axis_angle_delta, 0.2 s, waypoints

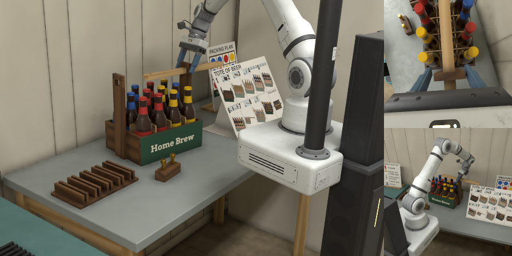R 656 -18 293, 0 42 -91, 100 2 0, 70. Base. Camera -741 1153 733, 71 -61 -35, -65 -76 2

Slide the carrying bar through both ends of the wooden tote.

position: -0.8 8.8 0.1; rotation: 0.88 -0.18 0.44 0.5; gripper: 4.3
base: -0.1 0.0 0.0
